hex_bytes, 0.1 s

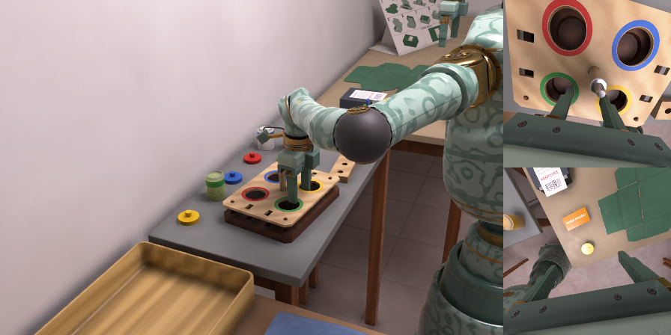R 601 481 1704, 0 100 0, 57 -1 82, 110. L 77 649 1078, 0 100 0, 57 0 82, 48. Base. Camera 705, -3 47 88, 100 5 0

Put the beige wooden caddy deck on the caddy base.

8008008008008008000008018008078007F88006EC800800800
